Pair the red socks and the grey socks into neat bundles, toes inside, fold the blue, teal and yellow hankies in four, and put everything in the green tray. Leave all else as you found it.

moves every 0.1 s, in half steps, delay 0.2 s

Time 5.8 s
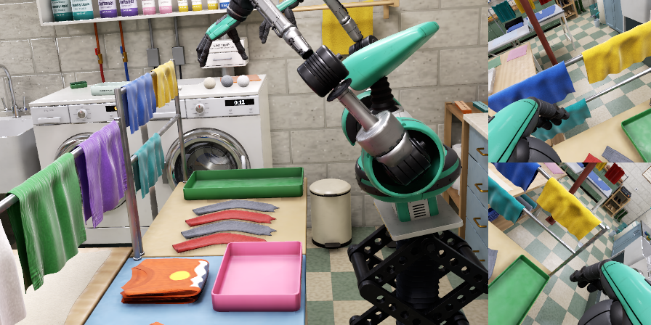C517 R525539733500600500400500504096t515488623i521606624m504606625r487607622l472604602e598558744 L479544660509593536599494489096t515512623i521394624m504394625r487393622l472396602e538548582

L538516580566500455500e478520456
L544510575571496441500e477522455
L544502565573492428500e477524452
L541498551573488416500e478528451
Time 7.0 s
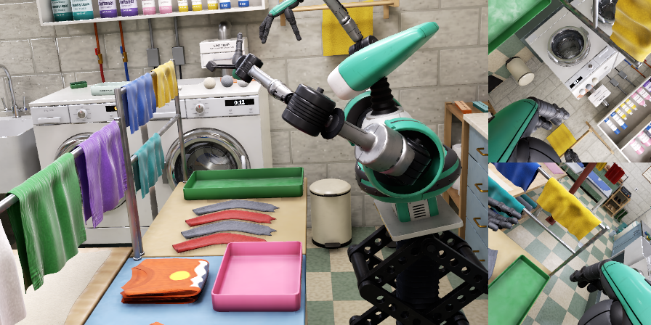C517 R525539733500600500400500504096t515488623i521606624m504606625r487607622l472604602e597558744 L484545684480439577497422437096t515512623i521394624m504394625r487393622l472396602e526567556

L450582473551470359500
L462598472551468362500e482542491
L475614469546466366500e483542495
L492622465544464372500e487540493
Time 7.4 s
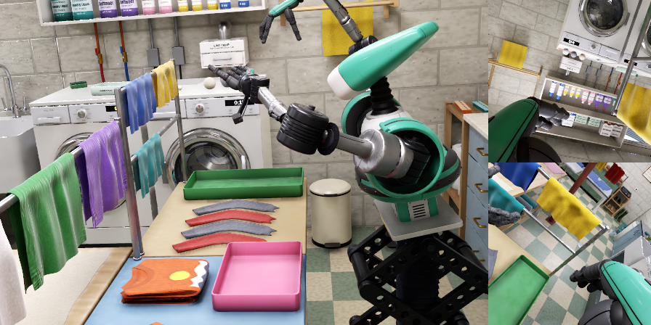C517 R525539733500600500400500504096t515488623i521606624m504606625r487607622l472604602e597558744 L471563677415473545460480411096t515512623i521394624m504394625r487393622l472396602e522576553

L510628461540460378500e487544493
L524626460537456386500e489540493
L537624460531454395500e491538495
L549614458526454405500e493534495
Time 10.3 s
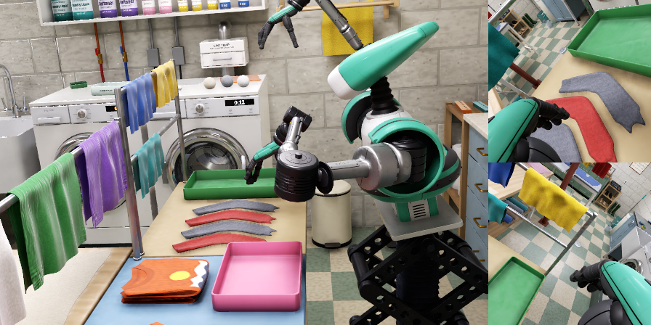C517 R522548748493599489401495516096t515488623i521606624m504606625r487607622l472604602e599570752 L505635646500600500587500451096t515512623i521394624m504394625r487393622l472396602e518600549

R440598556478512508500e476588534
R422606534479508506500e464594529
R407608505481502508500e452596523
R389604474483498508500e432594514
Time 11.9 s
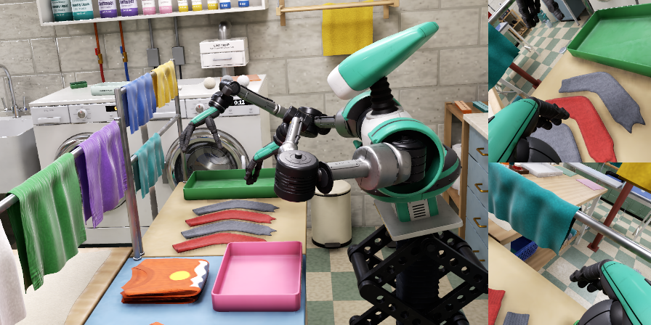C517 R451621688501597474402497482096t515488623i521606624m504606625r487607622l472604602e539615740 L505635646500600500587500451096t515512623i521394624m504394625r487393622l472396602e518600549

R495542398522478505500e460486453
R499534416519482505500e467486459
R501526435517486505500e474488467
R502518452512490503500e482490474
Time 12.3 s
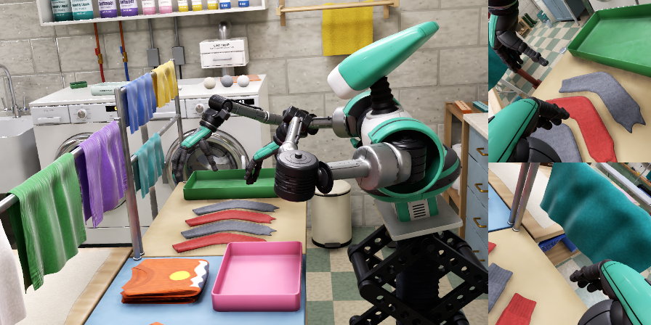C517 R449631665502600491406499465096t515488623i521606624m504606625r487607622l472604602e530612729 L505635646500600500587500451096t515512623i521394624m504394625r487393622l472396602e518600549

R502512470510492502500e489494483
R502506486e495494494
R502504496e499500498
hold
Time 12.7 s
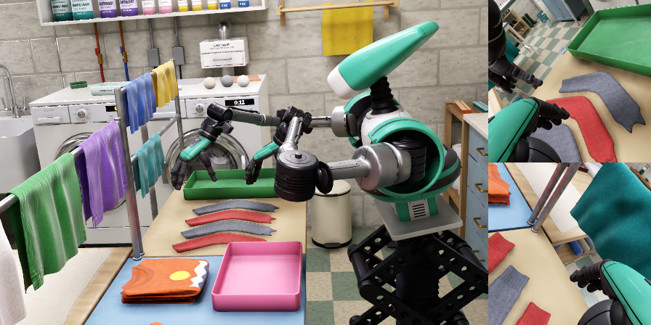C517 R449635656500600500409500458096t515488623i521606624m504606625r487607622l472604602e527610725 L505635646500600500587500451096t515512623i521394624m504394625r487393622l472396602e518600549

hold
hold
R497504500t500505501i500495501m500495500r500495500l500497502 L497504503t500495501i500505501m500505500r500505500l500503502
R494510499t500510501i500490501m500489500r500489500l500492504 L494510505t500490501i500510501m500511500r500511500l500508504
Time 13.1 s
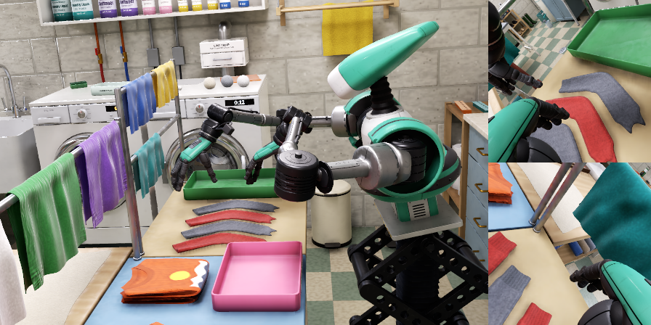C517 R449635656500600500409500458096t515488623i521606624m504606625r487607622l472604602e527610725 L505635646500600500587500451096t515512623i521394624m504394625r487393622l472396602e518600549

R493516498t500511501i500487501m500488500r500488500l500491504 L493514508500502500500t500489501i500513501m500512500r500512500l500509504
R493516495t500513500i500488500m500488500r500488500l501492504 L492516506t500487500i500512500m500512500r500512500l501508504
R493518495500498500500t500512500i500489500m500488500r500488500l501494503 L491518508t500488500i500511500m500512500r500512500l501506503
R492520496t500512500i500489500m500488500r500488500l500490502 L491520508500502500500t500488500i500511500m500512500r500512500l500509502
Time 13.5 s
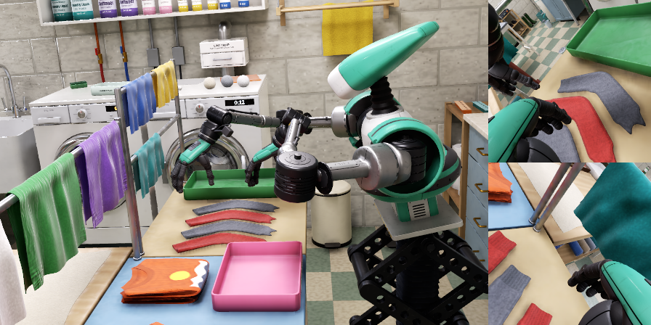C517 R448637655500600500409500458080t515499624i521593626m504594625r488595622l472596606e527611724 L504637647500600500587500450080t515501624i521407626m504406625r488405622l472404606e518601550

R490522498t500511500i500489500m500488500r500489500l500490501 L492522509t500489500i500511500m500512500r500511500l500510501
R492524496t500511500i500495500m500498500r500495500l500493500 L491524508501502502500t500489500i500505500m500502500r500505500l500508500
R495526497t500499500m500499500l500499500 L492524506t500501500m500501500l500499499
R495526497t500501500i500499500m500497500r500498500l500496500 L494524505500502500500t500499500i500501500m500503500r500502500l500499500
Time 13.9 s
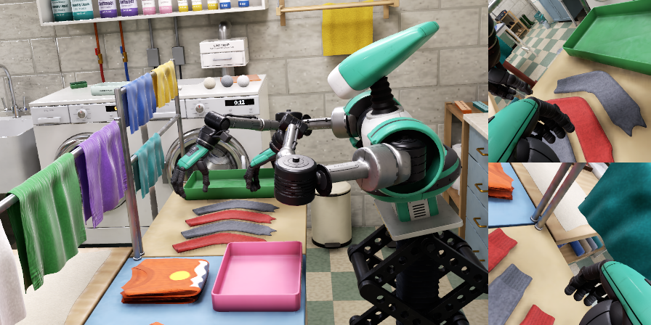C517 R446641654500600500410500457050t515514624i521579626m504579625r488580622l473584609e526613723 L502641649500600500586500450050t515486624i521421626m504421625r488420622l473417610e517604551

R493524498t501514498i500490499m500494499 L495526507t501486498i500510499m500506499l500504500
R496526498t500501500i500498500m500498500l500498500 L495526504t500499500i500502500m500502500l500501500
R499526498t500498500l500499500 L497526503t500502500l500503500
R499526498i500504500m500501500 L498526501i500496500
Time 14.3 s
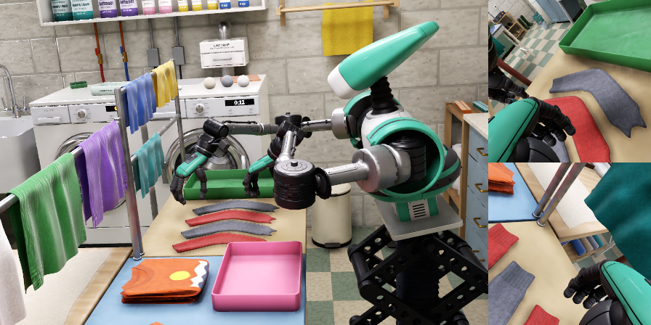C517 R445647654500600500410500457037t516523624i521573625m504576625r488578622l473580609e526616722 L500647650500600500586500449037t516477624i521427625m504424625r488422622l473419610e517606552

R500524500 L500526500
R500526500 L500526500
R500524500 L500524500
R500522500 L500522500
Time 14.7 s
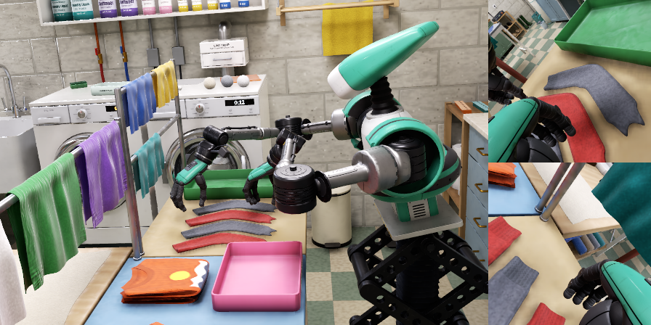C517 R445652654500600500410500457044t515517624i521576625m504577625r488577622l473579609e527618722 L500652650500600500586500449045t515483624i521424625m504423625r488422622l473420610e517609552

R500520500 L500520500
R500520500 L500520500
R502516499 L500518500
R503514500 L500514500
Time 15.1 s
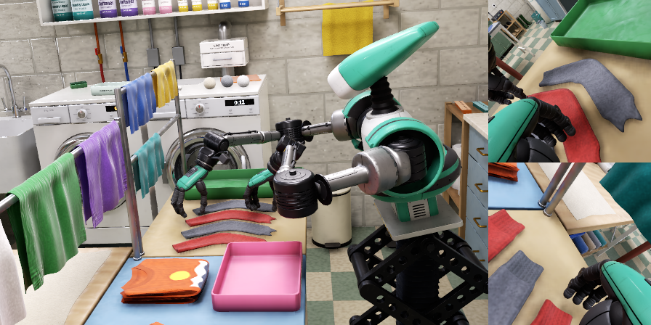C517 R444657654500600500410500457044t515517624i521576625m504577625r488577622l473579609e527620722 L500657650500600500586500449045t515483624i521424625m504423625r488422622l473421610e518612551

R501508502 L500508500
hold
hold
hold
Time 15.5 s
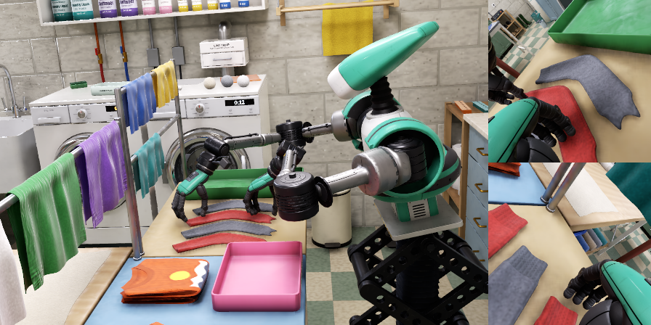C517 R444660654500600500410500457044t515517624i521576625m504577625r488577622l473579609e528621722 L500660650500600500586500449045t515483624i521424625m504423625r488422622l473421610e518613551

R500502500 L502502499
R500504500 L502504499
R502508499 L501508502
R502510499 L501510502e499498498
R500510500e500498503 L500510500
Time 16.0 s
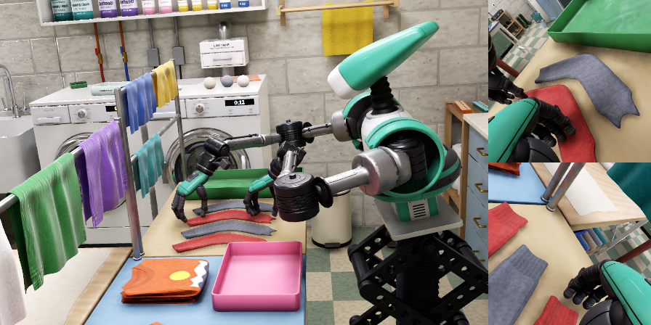C517 R444661654500600500410500457044t515517624i521576625m504577625r488577622l473579609e528621722 L500661650500600500586500449045t515483624i521424625m504423625r488422622l473421610e518613551

R500508500 L500508500
R500506500 L500508500
R502508499 L500508500
hold
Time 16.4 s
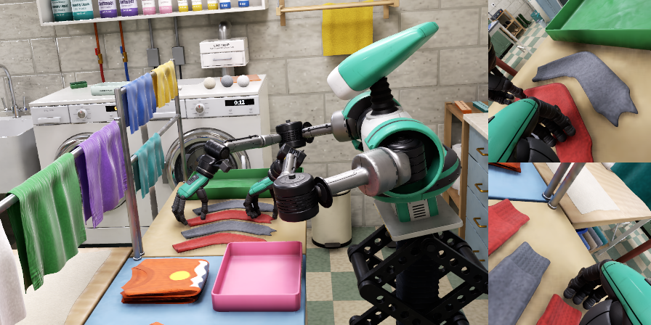C517 R444663654500600500410500457044t515517624i521576625m504577625r488577622l473579609e528621723 L500663650500600500586500449045t515483624i521424625m504423625r488422622l473421610e518614552

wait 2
R500502500t500499500
R500504500 L502502499
L502504499
R500506500 L500504500
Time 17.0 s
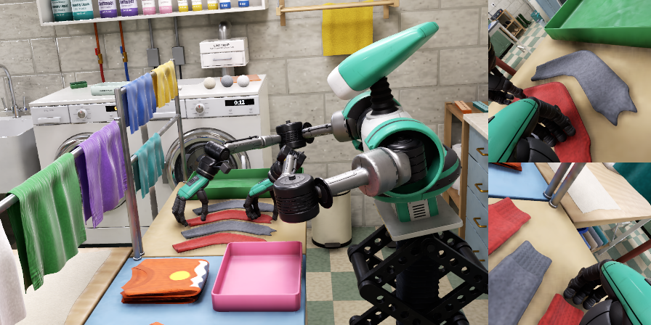C517 R444663653500600500410500457045t515517624i521576625m504577625r488577622l473579609e528622723 L500664650500600500586500449045t515483624i521424625m504423625r488422622l473421610e518614551

hold
Lm500501500
hold
Rt501499501
Rt501502500i500498500m500498500r500497500l500497500 Lt500497500i500502500m500503500r500503500l500501500
R501504502t500505500i500495500m500496500r500495500l500494500 L500502500t500495500i500505500m500505500r500505500l500503500
Rm500496500r500495500 L500504500m500505500r500505500
R498504501498500501500i500495500m500496500r500495500l500495500 Lt500496500i500504500m500505500r500505500l500503500
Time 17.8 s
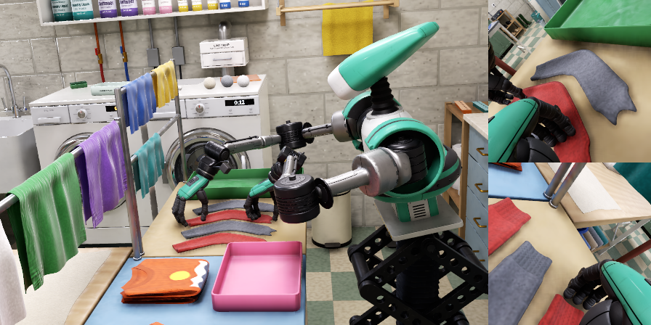C517 R445663653500600501410501457042t515518624i521574625m504575625r488575622l472576609e528622722 L500664650500600500586500449040t515480624i521426625m504426625r488425622l473422610e518614551

R498504501t500504500i500496500m500496500r500495500l500495500 Lt500496500i500504500m500505500r500505500l500503500
Rt501504500i500496500m500496500r500495500l500495500 Li500504500m500505500r500505500l500503500
Rt500505500i500496500m500496500r500495500l500495500 Lt499496500i500504500m500505500r500505500l500504500
Rt500505500i500496500m500496500r500495500l500495500 Lt499496500i500504500m500505500r500505500l500504500
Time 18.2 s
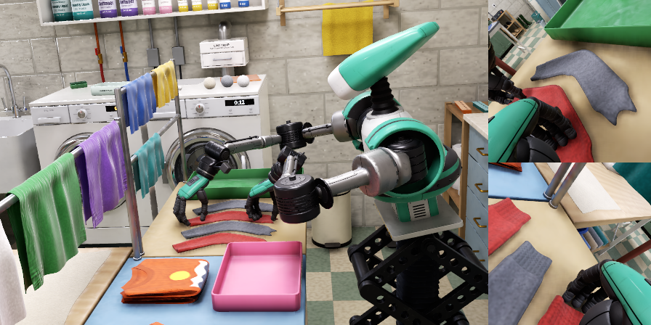C517 R445663654500600500410500457035t515520624i521569625m504570625r488569622l472570609e528622723 L500664650500600500586500449031t516476624i521429625m504431625r488431622l473425610e518614551

Rt500506500i500495500m500496500r500495500l500495500 Lt500496500i500504500m500505500r500505500l500504500
Rt500506500i500495500m500496500r500495500l500495500 Lt500496500i500504500m500505500r500505500l500505500
Rt500507500i500495500m500496500r500495500l500495500 Lt500496500i500504500m500505500r500505500l500505500
Rt500507499i500495500m500496500r500494500l500495500 Lt500496500i500505500m500505500r500505500l500506500
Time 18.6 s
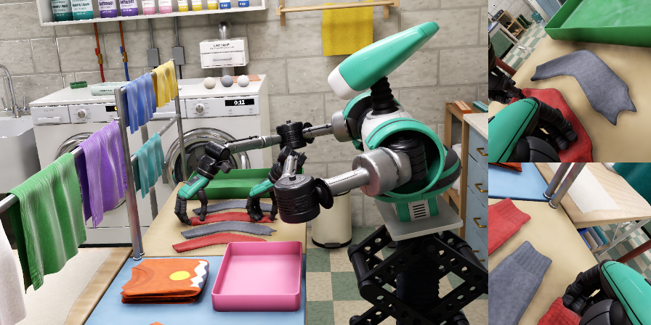C517 R445663654500600500410500457027t515523625i521563625m504565625r488563622l472564609e528622723 L500664650500600500586500449022t515471624i521434625m504436625r488437622l473430610e518614551

Rt500508499i500495500m500496500r500494500l500495500 Lt500496500i500505500m500505500r500505500l500506500
Rt500508499i500495500m500496500r500494500l500495500 Lt500496500i500505500m500505500r500505500l500506500
Ri500495500m500496500r500494500l501495500 Lt500496500i500505500m500506500r500506500l500506500
Rt500501500i500495500m500496500r500494500l501495500 Lt500495500i500506500m500506500r500506500l500506500
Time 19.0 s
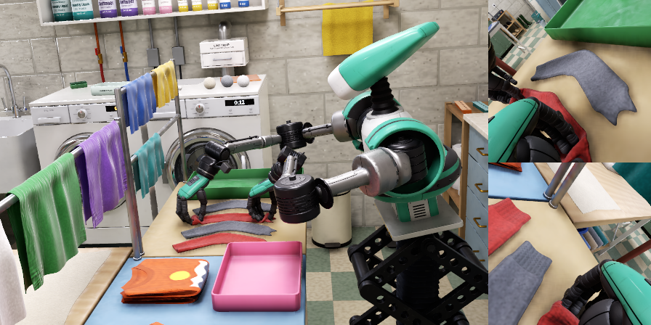C517 R445663654500600500410500457017t515527625i521557625m504560625r488555622l472557609e528622723 L500664650500600500586500449012t515467624i521439625m504441626r488444622l472438610e518614551

Ri500494500m500495501r500494500l500495500 Lt500495500i500506500m500506500r500506500l500506500
Ri500494499m500495500l500496500 Lt500495500i500507500m500507499r500505500l500506499
Ri500495499m500495500 Lt500495500i500507499m500507499l500506499
Rm500494500 Lt500494500i500509498
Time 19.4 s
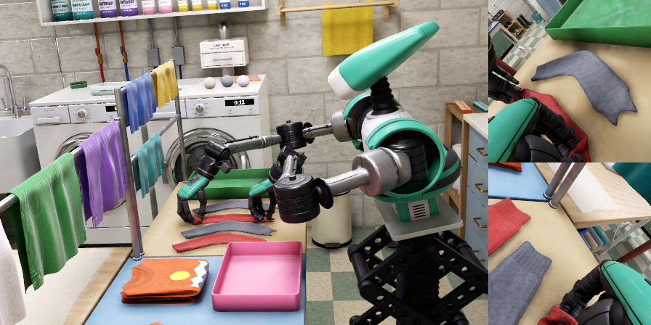C517 R445663654500600500410500457010t515528625i521551626m504555626r487548622l472551609e528622723 L500664650499600500586500449001t515462625i521444626m504447626r488451622l472446610e518614551

Rm500495500 Lt500492499m500502499
Rt500509498i500498499m500499499 Lt500492497m500504498
Rt501518496i499494498m500498498 Lt501483494i499511496m501506497
Rt502525492i499491496m500496497 Lt502476490i499515494m501509496
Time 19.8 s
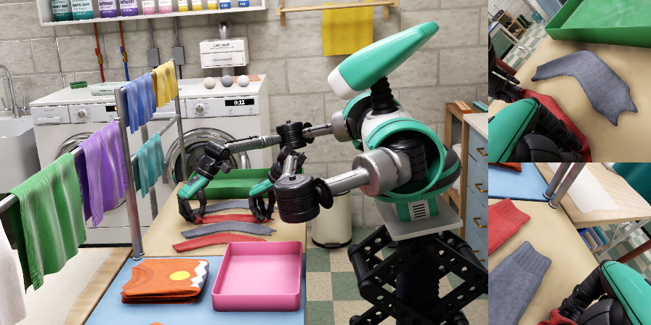C517 R444663654500600500410500457004t515528625i521547624m504548626r488547622l472549609e528622723 L500664650500600500586500449000t515461626i521447627m504449626r488453622l472450609e518614551

Rt502525492i499491496 Lt503474489i498516494
Rt502523492i498489495m500496498
R501500502 L500500503
R503492503t502522492 L494494505
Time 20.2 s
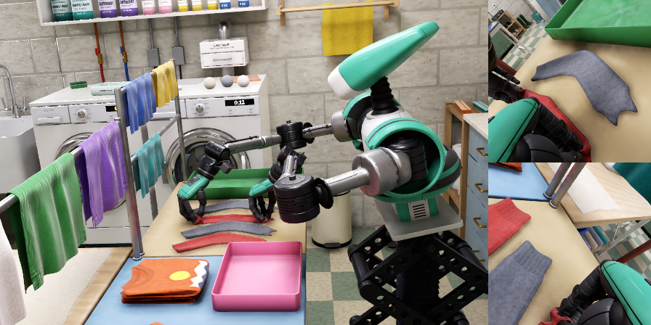C517 R445663654500600500410500457000t515534624i523546624m504547624r488547622l472549609e528622723 L500664650500600500586500449000t514460625i520447626m503451626r488453622l472451609e518614551

R504484505t502522492i495490496m501496499 L489486509
R505476503 L488478510
R508472504t502522492 L488474510
R507468502 L488470507
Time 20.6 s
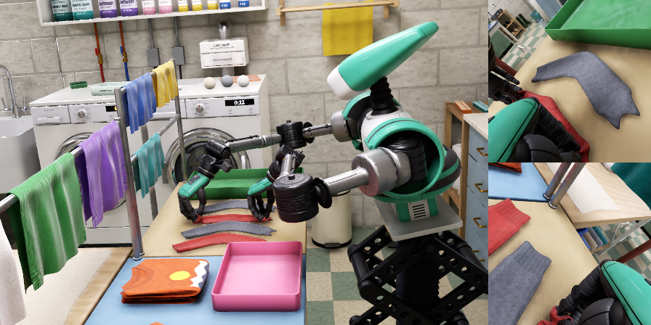C517 R445661654500600500410500457000t515535624i523547624m504547624r488547622l472549609e528621724 L498662651500600500586500449000t514460625i518447626m503451626r488453622l472451609e517613553

R506466501t503522492i498488495m501495497 L490468503
R502466499 L493468501
R500468497 L496468498
R499468493 L498468494e501478494
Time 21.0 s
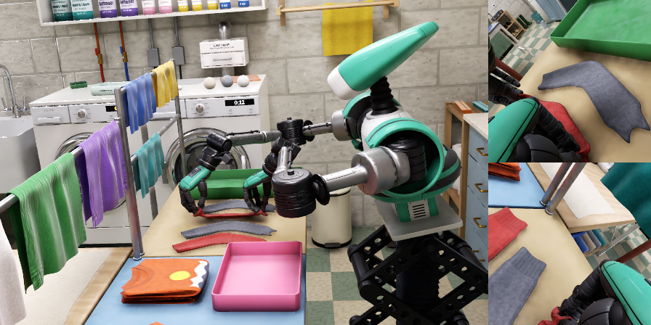C517 R447655655500600500410500457000t514536624i521547625m504547625r488547622l472549609e528619725 L496656652500600500586500449000t514460625i518447626m503451626r488453622l472451609e516611554

R500466490 L498466491
R498466488 L500466490
R498472488 L498468488
R499472486 L499472486
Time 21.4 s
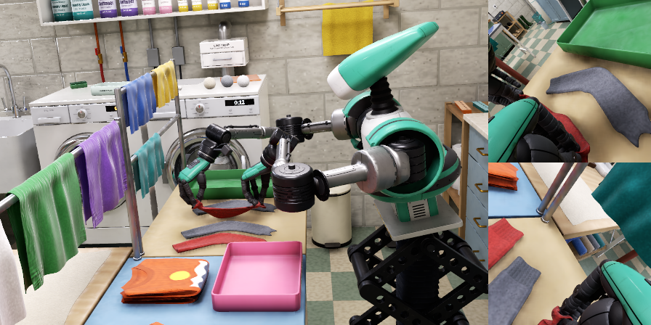C517 R446648653500600500410500457000t514536624i520548625m504548625r488547622l472549609e527616723 L495649651500600500586500449000t514460625i518447626m503451626r488453622l472451609e517607553

R499476486 L499474486
R498480488 L499478486
R498486491 L501484492
hold
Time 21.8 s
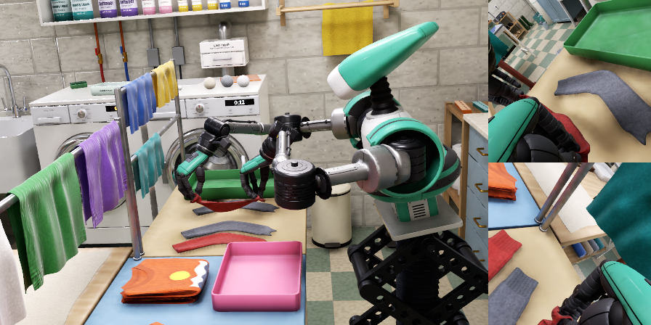C517 R446643650500600500410500457000t514536624i520548625m504548625r488547622l472549609e525614721 L495644648500600500586500449000t514460625i518447626m503451626r488453622l472451609e518605550

hold
L500500500
hold
L500500497
R501498494 L499500493
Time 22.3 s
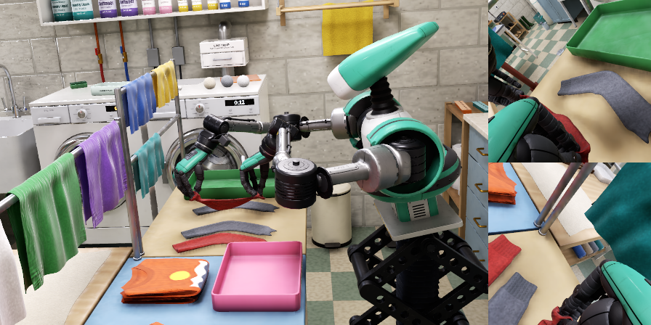C517 R446642650500600500410500457000t514536624i520548625m504548625r488547622l472549609e525614720 L495642648500600500586500449000t514460625i518447626m503451626r488453622l472451609e518604550

R500498487 L497498487
R499498480 L497498480
R500498477e492490486 L497498477
R500498474 L496498475
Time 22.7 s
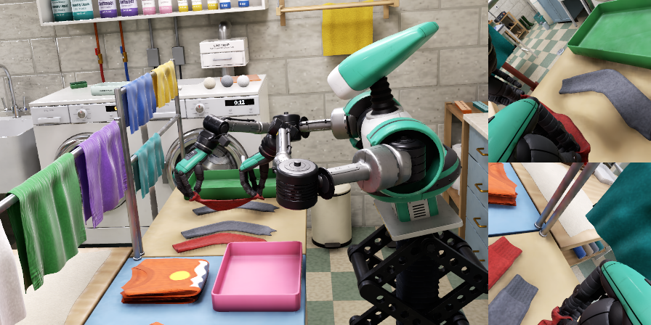C517 R446641647500600500410500457000t514536624i520548625m504548625r488547622l472549609e524614719 L494642645500600500586500449000t514460625i518447626m503451626r488453622l472451609e519605547

R500496474 L496496475
R500498472 L496498473
R499498470 L495498471
R499498470 L496498470e516496472
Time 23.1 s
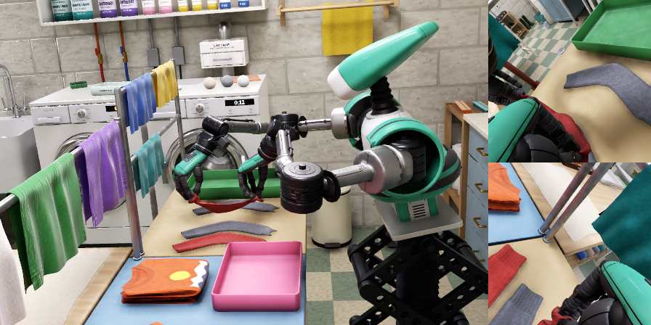C517 R446641642500600500410500457000t514536624i520548625m504548625r488547622l472549609e522612715 L494642640500600500586500449000t514460625i518447626m503451626r488453622l472451609e521605542

R499498470 L495498468e517494471
R499498467 L497498467
R499500467 L497500467
R499500467 L497500467
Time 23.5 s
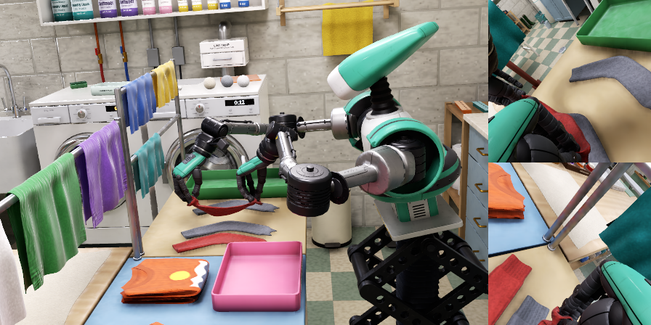C517 R445641636500600500410500457000t514536624i520548625m504548625r488547622l472549609e520612710 L493641633500600500586500449000t514460625i518447626m503451626r488453622l472451609e525604536

R499504467 L495502465
R498508466 L497508467
R498514466 L497514467
R497516467 L497518467
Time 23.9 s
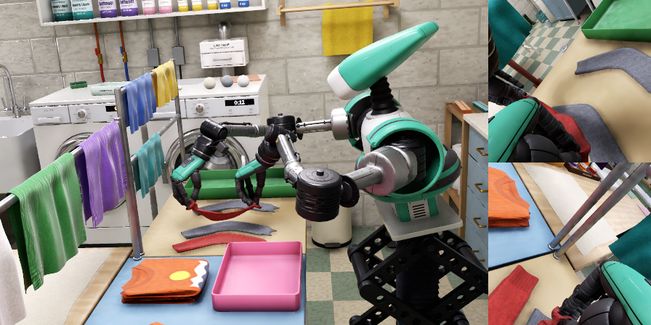C517 R445642629500600500410500457000t514536624i520548625m504548625r488547622l472549609e519612705 L492642626500600500586500449000t514460625i518447626m503451626r488453622l472451609e529605530

R497518467 L497520467
R496520470 L498520468
R497522471 L497520471
R497522474 L497522474
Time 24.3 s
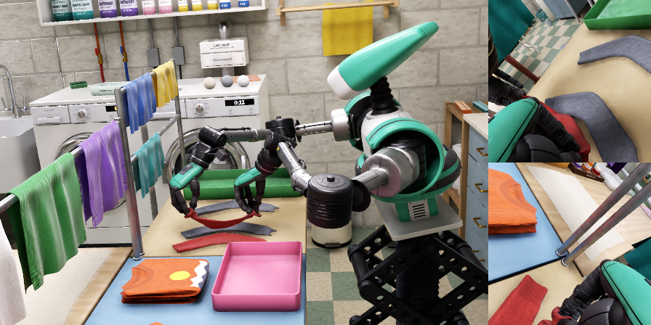C517 R444646622500600500410500457000t514536624i520548625m504548625r488547622l472549609e518613699 L491646620500600500586500449000t514460625i518447626m503451626r488453622l472451609e534607525

R497524477 L498524476
R498524478 L498526476
R501524479 L498524478
R501524479 L499524480
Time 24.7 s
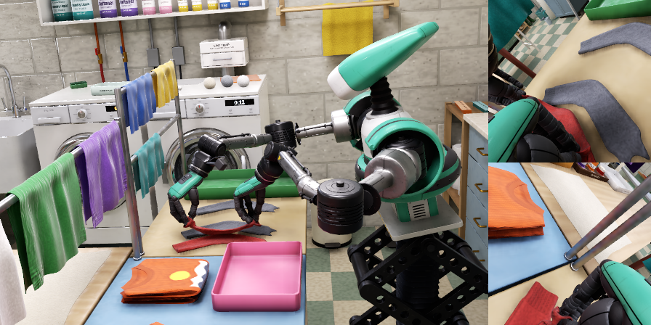C517 R444651617500600500410500457000t514536624i520548625m504548625r488547622l472549609e517615694 L491651614500600500586500449000t514460625i518447626m503451626r488453622l472451609e539609521

R499524483e500502484 L499524483
R499522486 L500524484
R500520487 L500522487
R501524489 L501522489
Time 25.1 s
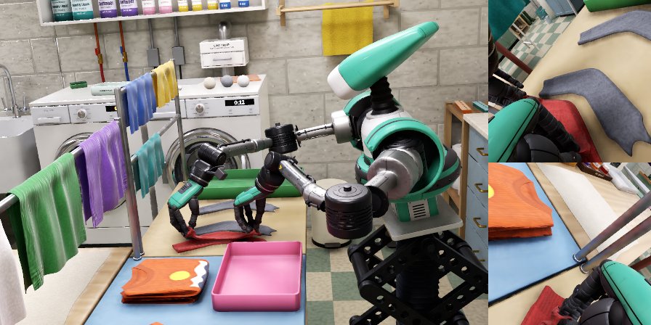C517 R443656613500600500410500457000t514536624i520548625m504548625r488547622l472549609e518616691 L490657610500600500586500449000t514460625i518447626m503451626r488453622l472451609e543610518

R501520492 L499520493
R501518494 L501520494
R500516497 L499516496
R500510497 L500510497
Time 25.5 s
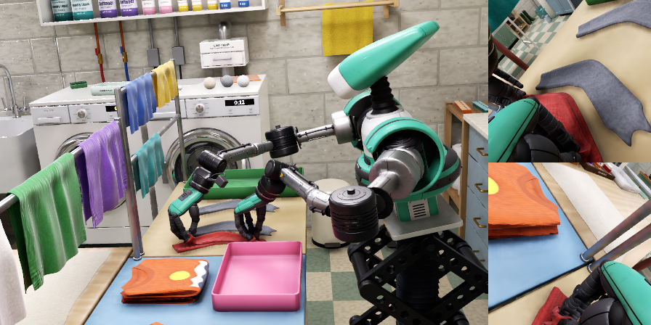C517 R443660611500600500410500457000t514536624i520548625m504548625r488547622l472549609e518618689 L490661609500600500586500449000t514460625i518447626m503451626r488453622l472451609e544612517

hold
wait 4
R500498503
hold
hold
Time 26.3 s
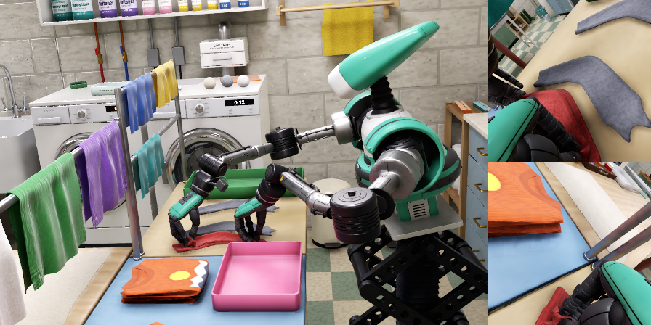C517 R443662611500600500410500457000t514536624i520548625m504548625r488547622l472549609e518618689 L490662608500600500586500449000t514460625i518447626m503451626r488453622l472451609e545612517

hold
R499498498t503519493i500490496m500496498r500502500l499502500 L502500499t504478491i502514495m501505497r500497500l500499501
Rt502506497i501505500m499508500r500508500l497511502 L506500498t502495497i502500500m501492500r499486501l497490502
R496498498t501488500i500521502m500519501r499524501l499523501 L507498497t501517499i502481500m501481500r499477501l499474502
R496500498t501480501i499525501m500522501r499527500l500523500 L506498495t500526500i501474500m501469501r500476500l501472500
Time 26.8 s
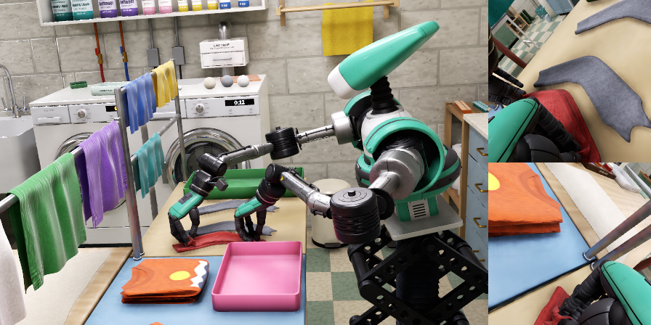C517 R443661611500600500410500457000t514536624i522548625m504548625r488548622l472551609e518618689 L490662608500600500586500449000t514460625i520447626m503450626r488451622l472449609e545612517

R496500498t501480501i499520499m500515499r500519499l501514499 L505498496t500526500i501477499m500478500r501485499l502483499
R496498498t500490500i500512499m500512499r501509499l501509499 L506500498t500513500i500487499m500489499r501489499l502492498
R496498498i500505500l502505499 L506500498i500496499r500493499l501496499
R496498498i500502500 L506500495
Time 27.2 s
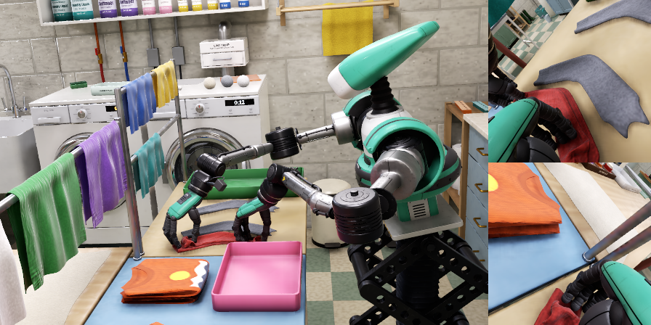C517 R442662611500600500410500457039t515518624i521573625m504570625r487575622l471575610e518618687 L492662607500600500586500449048t515485625i521423626m504421626r487426622l472422610e546612516

R497500497 L506498495
R496498498 L507498497
R496498498 L506498498
R496498498 L506500498
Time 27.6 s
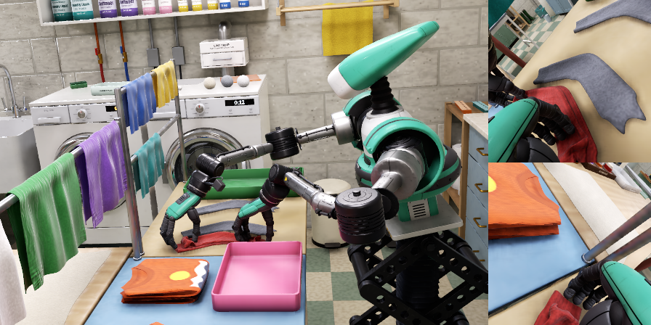C517 R442661610500600500410500457045t515517624i521577625m504577625r488577622l473579609e518618686 L493662607500600500586500449052t515487625i521420625m504420626r487420621l472418609e547612515

R496500498 L505500496
R496500498 L506500495
R496498498 L507498497
R496498498 L507498497
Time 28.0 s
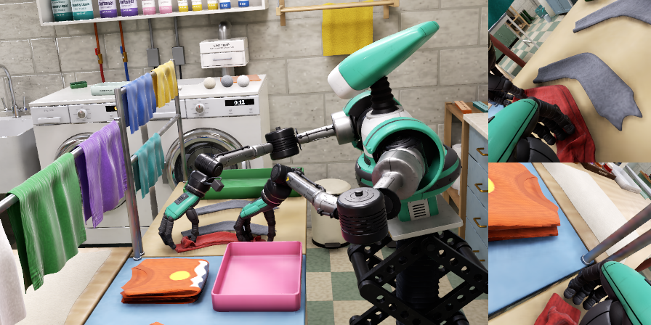C517 R440661610500600500410500457045t515517624i521577625m504577625r488577622l473579609e518618685 L494662606500600500586500449052t515487625i521420625m504420626r487420621l472418609e549612514

R496498498 L506498498
R496500498 L506500498
L503500497
hold
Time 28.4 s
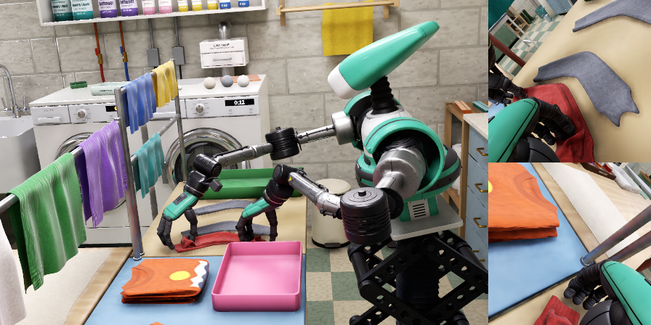C517 R440661609500600500410500457045t515517624i521577625m504577625r488577622l473579609e518617684 L495662605500600500586500449052t515487625i521420625m504420626r487420621l472418609e550612514

hold
hold
R500484500 L500500500501500502500
R500470500 L503502500503500503500
R503458500 L503506500504500505500
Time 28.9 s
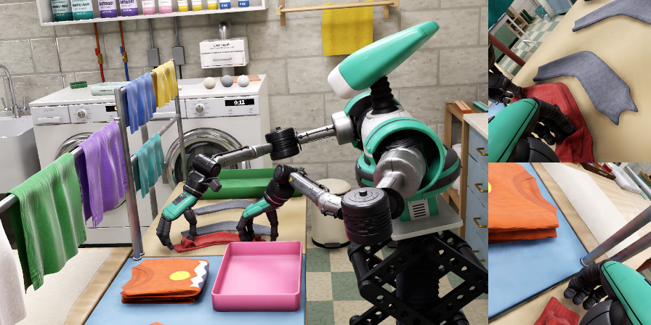C517 R439661609500600500410500457045t515517624i521577625m504577625r488577622l473579609e518617684 L496662605500600500586500449052t515487625i521420625m504420626r487420621l472418609e550612514

R503458503 L503506500505502506500
R503458507 L502506499503502507500
R506462513 L502506499502500506500
R508462527e498482532 L500506500504500505500
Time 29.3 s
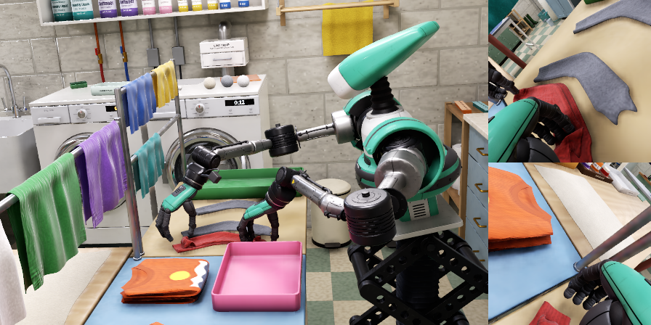C517 R440653609500600500410500457045t515517624i521577625m504577625r488577622l473579609e517614684 L496663605496600503585504448052t515487625i521420625m504420626r487420621l472418609e552612512

R510464538 L501504502504500505500
R508478529
L500506500t501498500
hold
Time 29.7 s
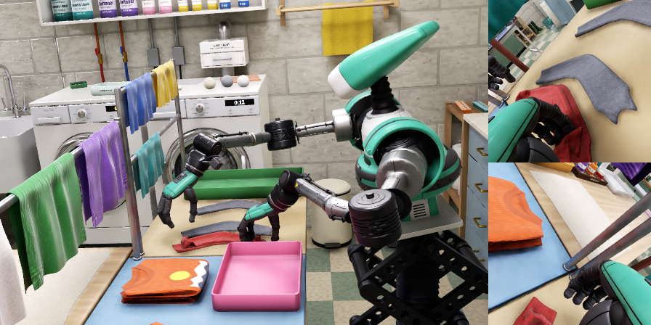C517 R441646615500600500410499457045t515517624i521577625m504577625r488577622l473579609e517611691 L496663605493600504585509448052t514487625i521420625m504420626r487420621l472418609e554612512

hold
hold
Lt502498499
R503494516t500506500i500495500m500496500r500495500l500495500 L498506501t501494500i500505500m500505500r500505500l500504500
